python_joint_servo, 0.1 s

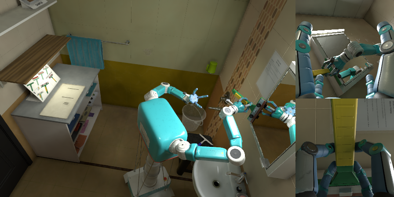R joints 105 68 -69 115 -149 66 -54, 568 -206 658, 99 12 4, 5 -71 70, 37, tips 0 -25 121, 25 0 122, 0 26 122, -25 0 121. L joints 53 49 -50 123 -130 -36 -60, 336 27 565, -11 -70 70, -99 6 -9, 126, tips 0 73 123, 73 0 123, 0 -73 123, -73 0 123. Torso joints 560. Base. Camera -511 -802 1541, 32 66 -68, 92 -37 7
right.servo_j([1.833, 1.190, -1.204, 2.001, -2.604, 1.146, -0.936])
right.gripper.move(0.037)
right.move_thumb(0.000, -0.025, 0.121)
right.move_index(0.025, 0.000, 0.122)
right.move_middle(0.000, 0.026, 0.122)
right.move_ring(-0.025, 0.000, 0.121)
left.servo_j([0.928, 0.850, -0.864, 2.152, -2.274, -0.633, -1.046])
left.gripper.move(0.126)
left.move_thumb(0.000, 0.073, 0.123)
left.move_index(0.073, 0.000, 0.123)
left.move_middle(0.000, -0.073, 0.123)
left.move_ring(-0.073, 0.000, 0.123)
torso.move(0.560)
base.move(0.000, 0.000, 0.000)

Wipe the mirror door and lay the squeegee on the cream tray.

right.servo_j([1.843, 1.183, -1.196, 2.032, -2.598, 1.175, -0.928])
right.gripper.move(0.023)
right.move_thumb(0.000, 0.003, 0.103)
right.move_index(-0.016, -0.007, 0.086)
right.move_middle(0.000, -0.008, 0.101)
right.move_ring(0.012, -0.009, 0.098)
left.servo_j([0.927, 0.852, -0.864, 2.153, -2.274, -0.634, -1.046])
left.move_thumb(0.000, 0.072, 0.123)
